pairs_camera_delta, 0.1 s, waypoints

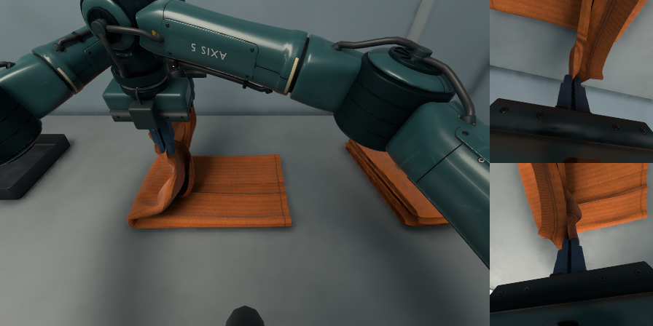R -138 -30 427, -1 65 76, 100 0 1, 3. L -137 -170 591, 1 44 90, -100 1 0, 3. Base. Head 0 40. Camera 1264, 0 -76 -64

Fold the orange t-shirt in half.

R: position x=+0 y=+0 z=+0 rotation rx=-0.4 ry=+0.0 rz=-0.1 grip=-2 | L: position x=-1 y=+0 z=+0 rotation rx=-0.8 ry=+0.0 rz=+0.0 grip=+2 | base forward=+0 left=-21 turn_left=+0.0 | head pan=+0.0 tilt=+0.4
